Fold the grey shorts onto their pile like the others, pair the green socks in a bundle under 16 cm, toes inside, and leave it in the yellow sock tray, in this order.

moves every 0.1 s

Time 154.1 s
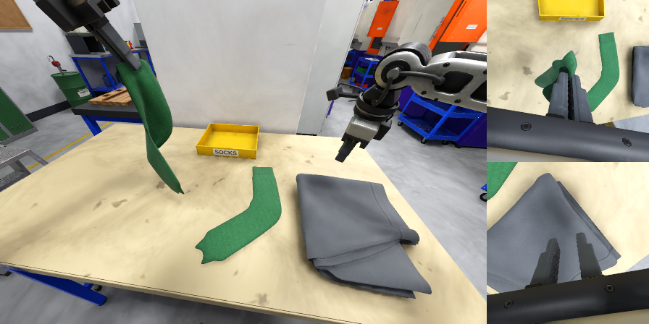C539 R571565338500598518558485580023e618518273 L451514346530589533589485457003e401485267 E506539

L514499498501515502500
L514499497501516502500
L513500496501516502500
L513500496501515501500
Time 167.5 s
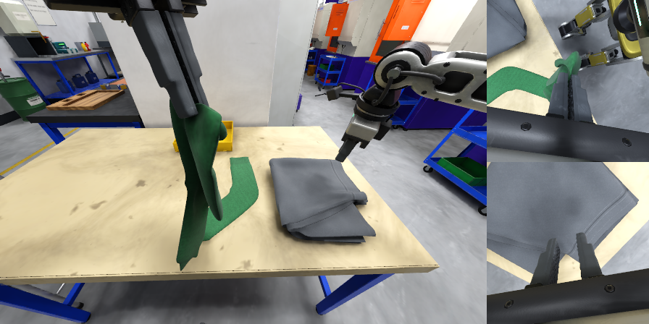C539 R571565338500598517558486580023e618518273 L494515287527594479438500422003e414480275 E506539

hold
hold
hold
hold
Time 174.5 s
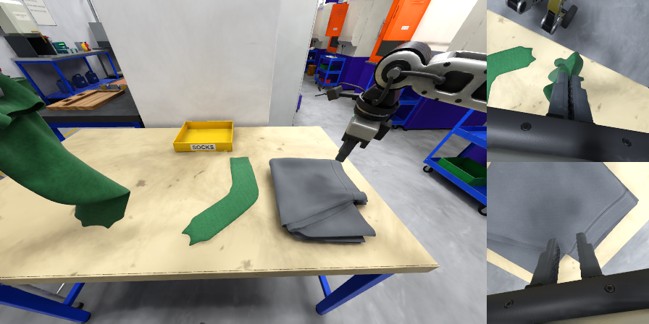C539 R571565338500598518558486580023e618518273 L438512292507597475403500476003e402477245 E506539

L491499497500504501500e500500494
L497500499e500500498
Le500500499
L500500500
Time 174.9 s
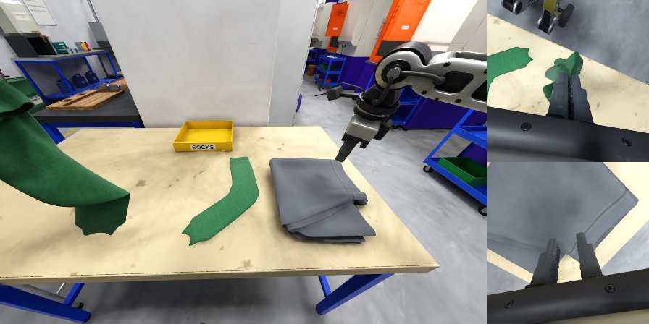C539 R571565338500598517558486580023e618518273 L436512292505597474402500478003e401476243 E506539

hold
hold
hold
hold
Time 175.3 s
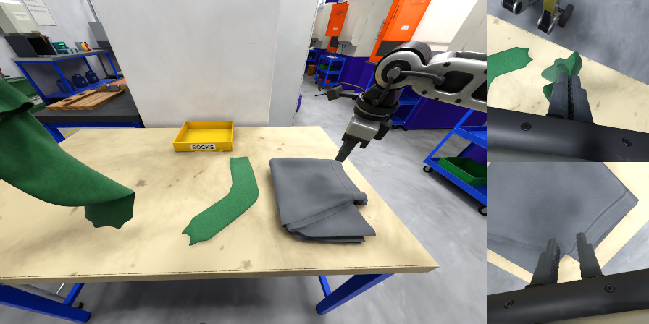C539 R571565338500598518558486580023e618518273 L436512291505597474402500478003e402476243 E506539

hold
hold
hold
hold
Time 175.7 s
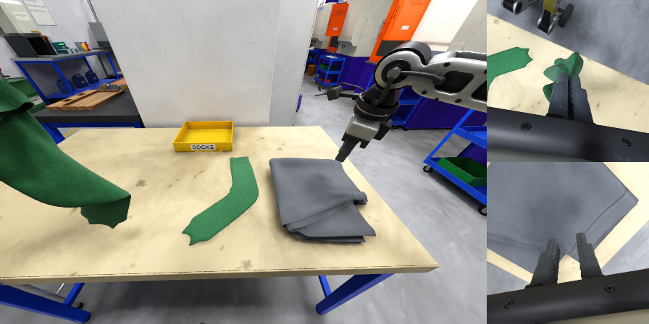C539 R571565338500598518558486580023e618518273 L436512291505597474402500478003e402476243 E506539

hold
hold
hold
hold
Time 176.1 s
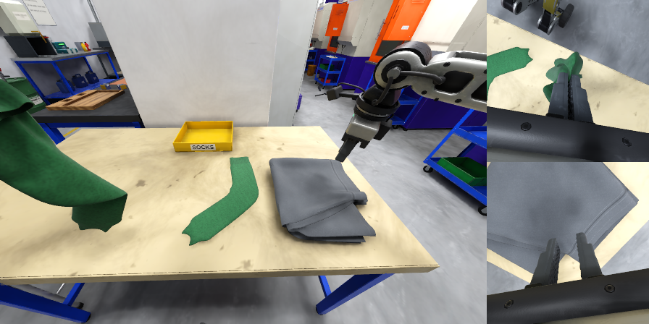C539 R571565338500598518558486580023e618518273 L436512291505597474402500478003e402476243 E506539

hold
hold
hold
hold
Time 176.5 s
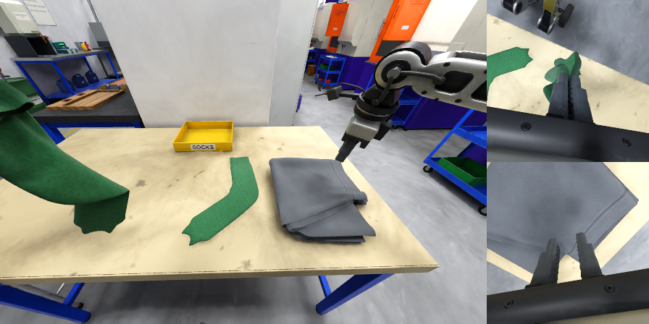C539 R571565338500598518558486580023e618518273 L436512291505597474402500478003e402476243 E506539

hold
hold
hold
hold
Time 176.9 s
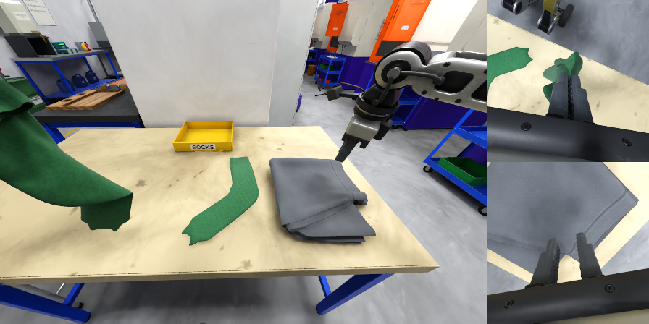C539 R571565338500598518558486580023e618518273 L436512291505597474402500478003e402476243 E506539

hold
hold
hold
hold
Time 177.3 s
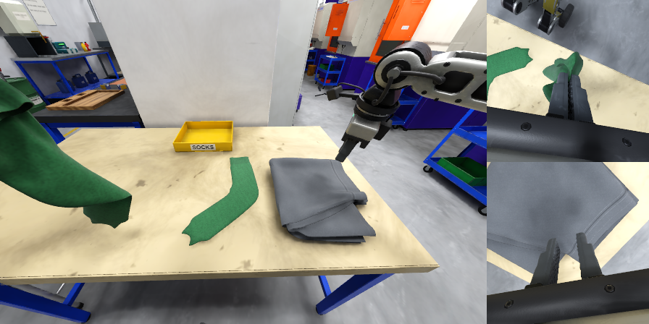C539 R571565338500598518558486580023e618518273 L436512291505597474402500478003e402476243 E506539

hold
hold
hold
hold
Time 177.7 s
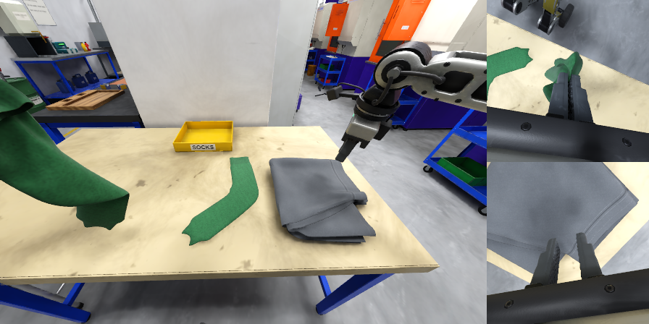C539 R571565338500598518558486580023e618518273 L436512291505597474402500478003e402476243 E506539

hold
hold
hold
hold
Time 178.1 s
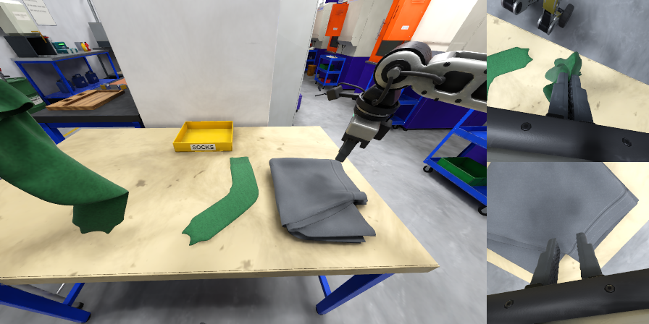C539 R571565338500598518558486580023e618518273 L436512291505597474402500478003e402476243 E506539

hold
hold
hold
hold
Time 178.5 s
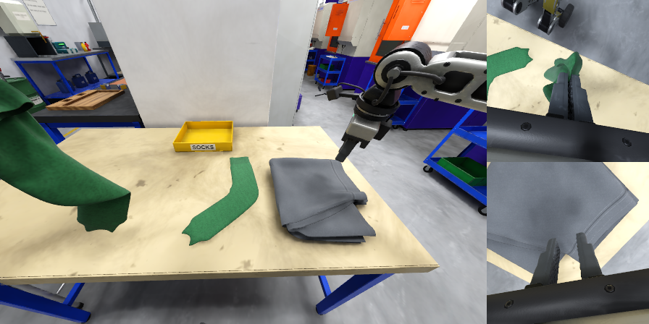C539 R571565338500598518558486580023e618518273 L436512291505597474402500478003e402476243 E506539

hold
hold
hold
hold
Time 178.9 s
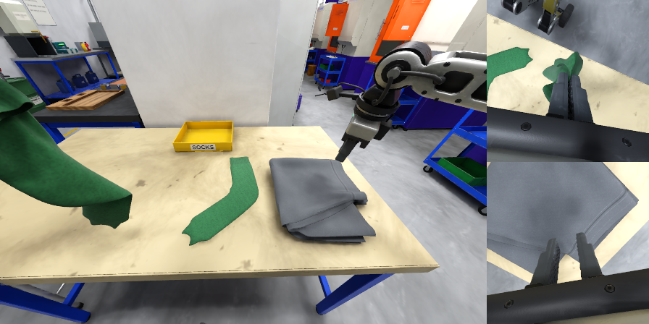C539 R571565338500598518558486580023e618518273 L436512291505597474402500478003e402476243 E506539

hold
hold
hold
hold
hold
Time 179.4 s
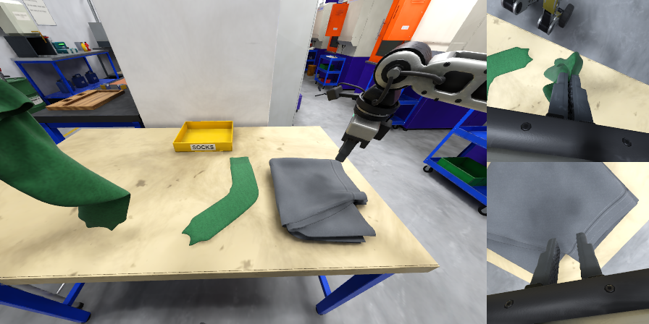C539 R571565338500598518558486580023e618518273 L436512291505597474402500478003e402476243 E506539

hold
hold
hold
hold
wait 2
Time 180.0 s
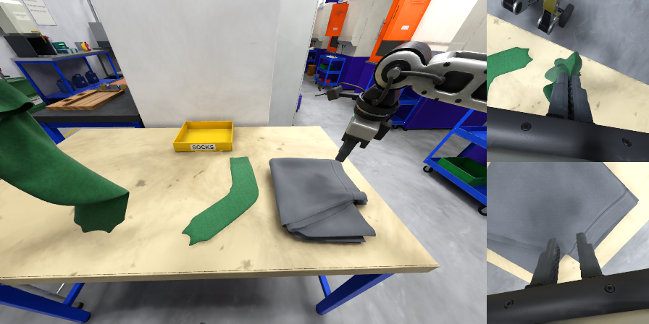C539 R571565338500598518558486580023e618518273 L436512291505597474402500478003e402476243 E506539

B500500492
B500500477
R501500500 B500500459
L501500501 B500500446
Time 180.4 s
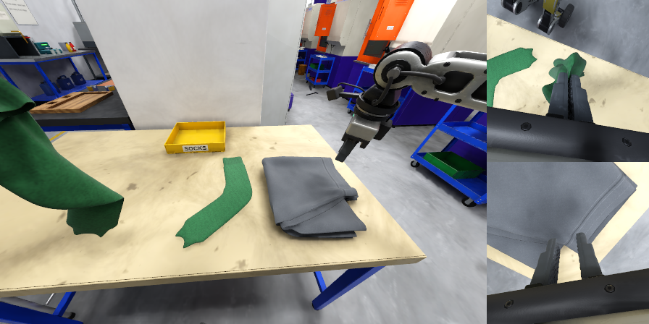C539 R571565338500598517558485580023e619518271 L436512292505597474402500478003e402476245 E506539

R502500499 L501500501 B500500437
B500500434
B500500436
B500500443
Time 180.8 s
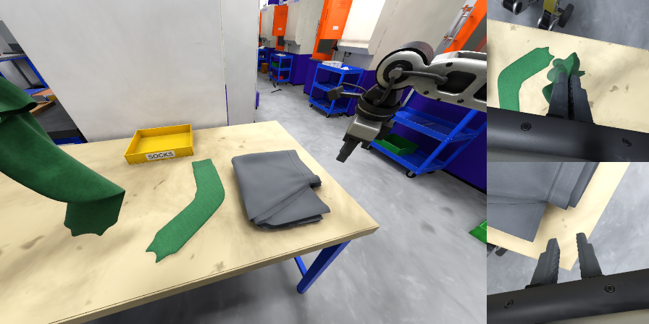C539 R572565337500598518558486580023e618518273 L436512292505597474402500478003e402476243 E506539

R499500500 B500500456
B500500472
hold
R498500501 L499500499
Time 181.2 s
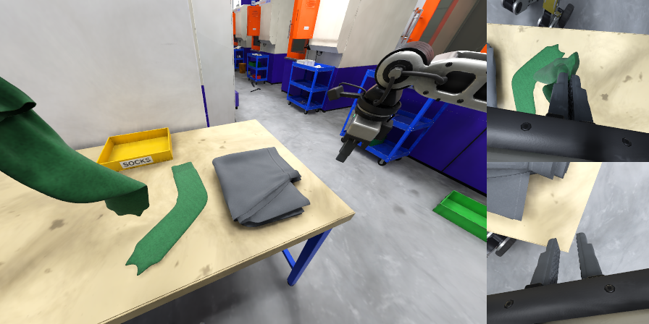C539 R571565337500598518558486580023e618518273 L436512292505597474402499478003e402476243 E506539

hold
hold
hold
hold
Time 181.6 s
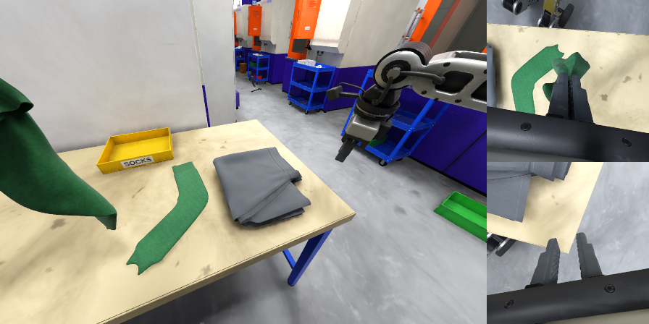C539 R571565338500598517558486580023e618518273 L436512291505597474402500478003e401476243 E506539

hold
hold
hold
E510501
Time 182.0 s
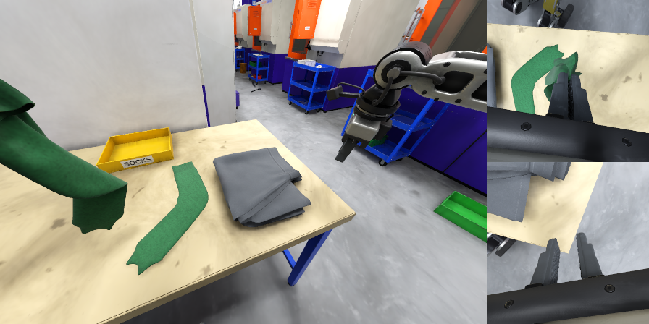C539 R571565338500598517558486580023e618518273 L436512292505597474402500478003e402476243 E506539

E535505
E566510
E587514
E588514
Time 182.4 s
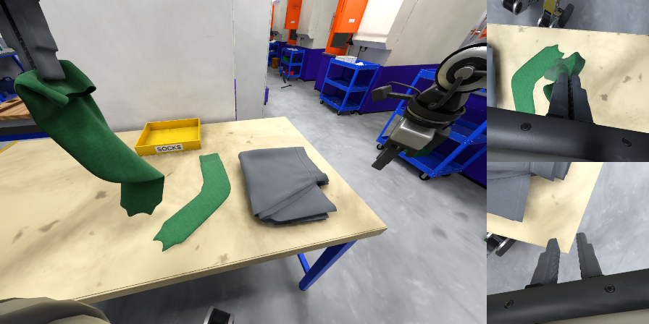C541 R593564321504598517574486566023e625517248 L452511306500597474400500500003e407476266 E518541

E566510
hold
hold
hold
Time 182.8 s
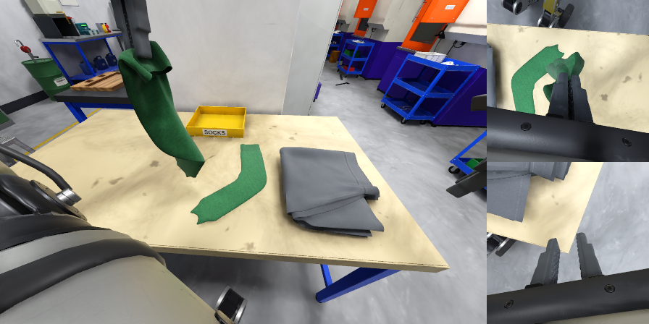C543 R612563300508598516587486548023e626517222 L470511316494597475403500523003e418475288 E531543

hold
hold
hold
hold
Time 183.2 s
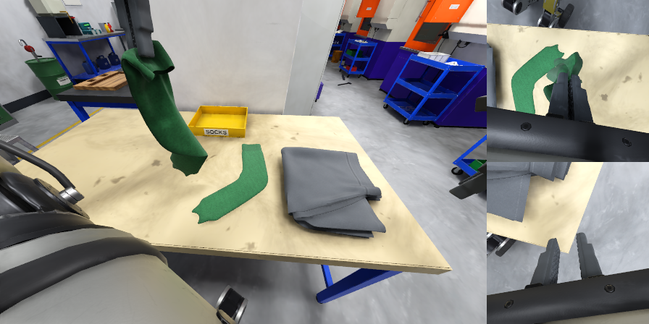C543 R612563299508598516587486547023e626517221 L471511316494597475403500523003e418475288 E531543

hold
hold
hold
hold
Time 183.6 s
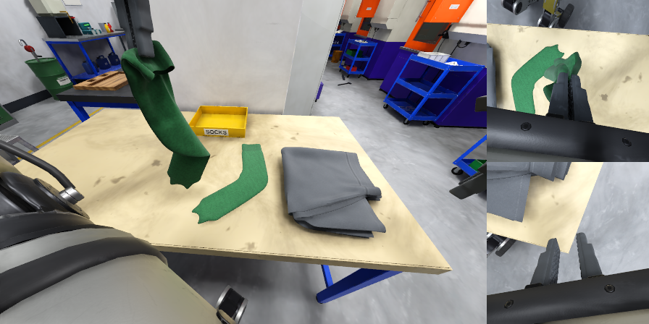C543 R612563299508598516587486547023e626517221 L471511316494597475403500523003e418475288 E531543

hold
hold
hold
hold
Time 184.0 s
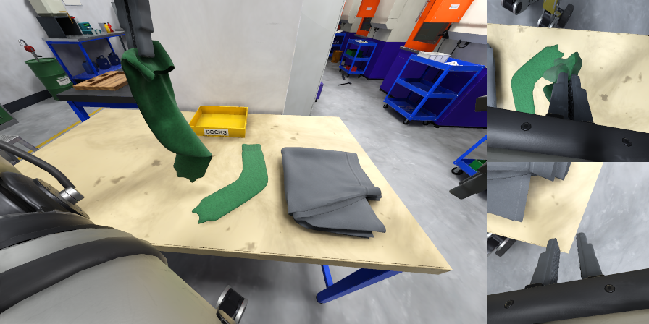C543 R612563299508598516587486547023e626517221 L471511316494597475403500523003e418475288 E531543

hold
hold
hold
hold
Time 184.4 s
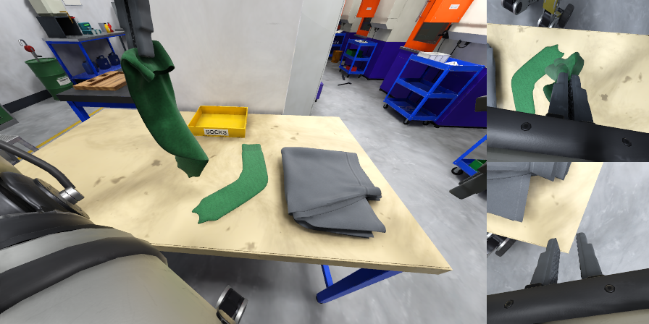C543 R612563299508598516587486547023e626517221 L471511316494597475403500523003e418475288 E531543

hold
hold
hold
hold
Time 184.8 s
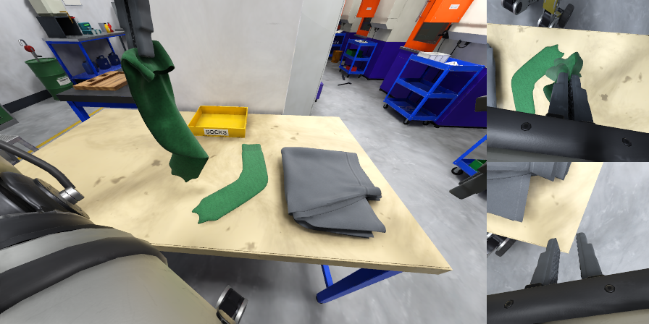C543 R612563299508598516587486547023e626517221 L471511316494597475403500523003e418475288 E531543

hold
hold
hold
hold
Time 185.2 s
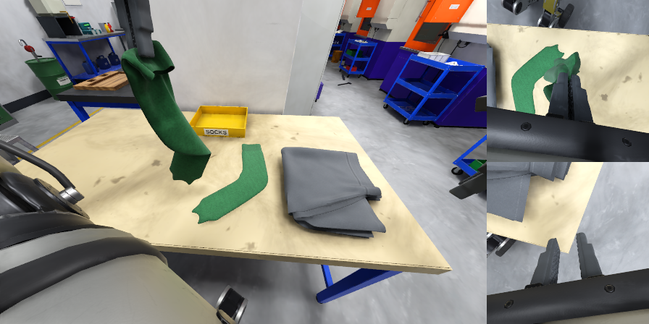C543 R612563299508598516587486547023e626517221 L471511316494597475403500523003e418475288 E531543

hold
hold
hold
hold
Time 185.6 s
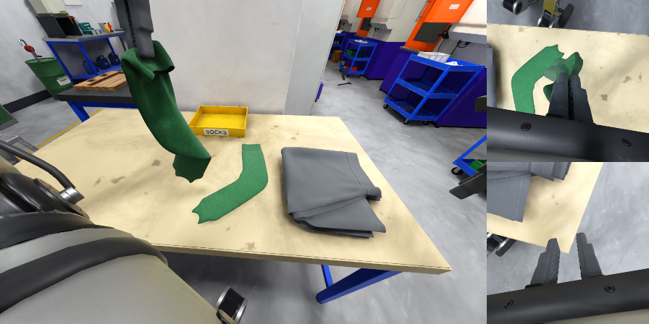C543 R612563299508598516587486547023e626517221 L471511316494597475403500523003e418475288 E531543

hold
L501500498
L501501496
L502501493500499500500
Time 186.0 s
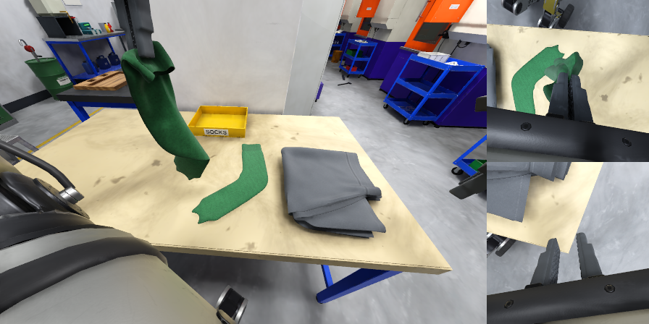C543 R612563299508598516587486547023e626517221 L471511316494597475403500523003e418475288 E531543

L503501491
L504502489499499500500
L505502487499499500500
L505502487499498500500
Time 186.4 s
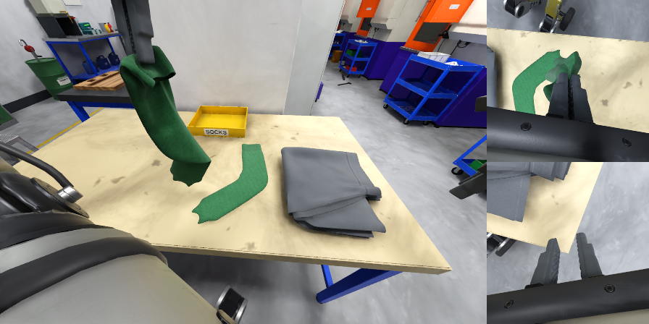C543 R612563299508598516587486547023e626517221 L472512312494596474402500521003e417475286 E531543

L505502487
L505502487499499500500
L505502487499499500500
L505502487500499500500
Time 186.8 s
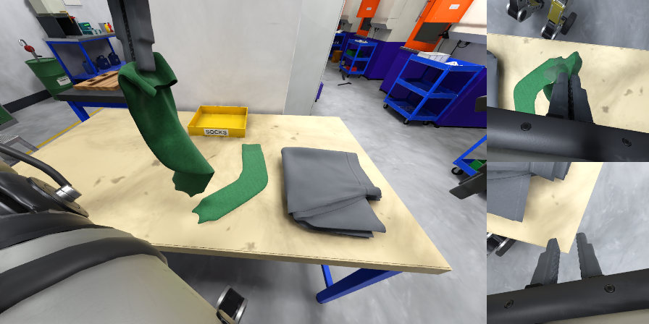C543 R612563299508598516587486547023e626517221 L475513305494596473402500519003e417474284 E531543

L504502487500498500500e497501498
L504502487e496503501
L505502487499499500500e497503502
L505502487499499500500
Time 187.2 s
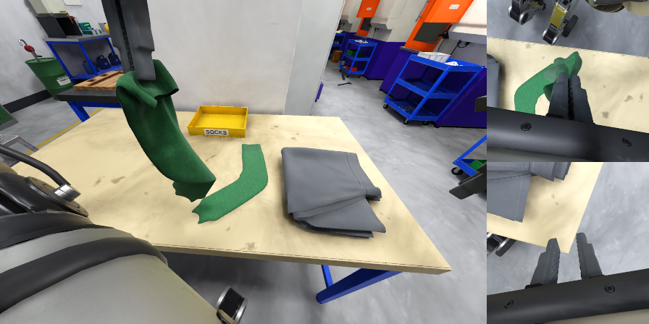C543 R612563299508598516587486547023e626517221 L477514299495596472401500517003e416475284 E531543

L505502487499498500500
L504502488
L503501490e498502501
L503501493499499499500e497505505
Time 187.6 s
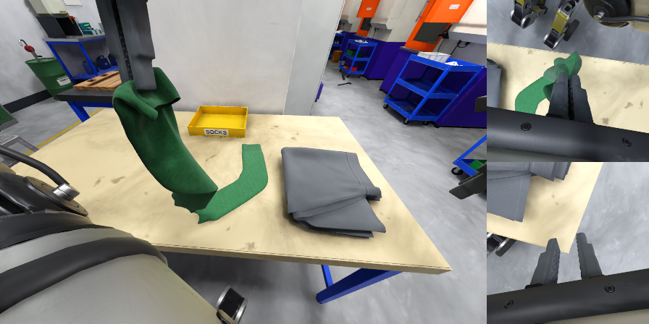C543 R612563299508598516587486547023e626517221 L479514294495596472401500515003e416475283 E531543

L502501495e498504506
Le499502504
hold
L500500500
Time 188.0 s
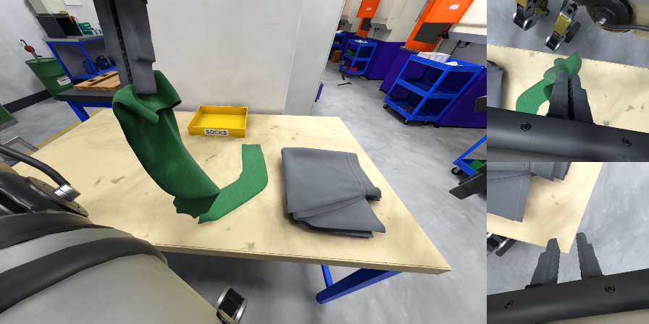C543 R612564299508598516587486547023e626517221 L479515293496596471401501514003e415476284 E531543

hold
hold
hold
hold
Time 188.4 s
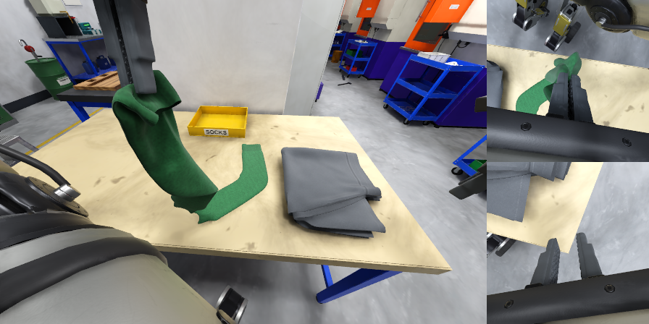C543 R612564299508598516587486547023e626517221 L479515293496596471401501514003e415476284 E531543

hold
hold
hold
hold
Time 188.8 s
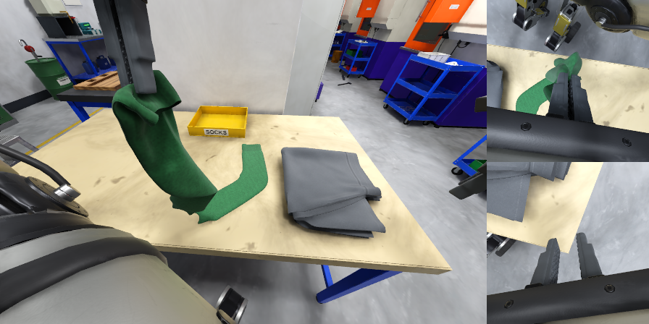C543 R612564299508598516587486547023e626517221 L479515293496596471401501514003e415476284 E531543

hold
hold
hold
hold
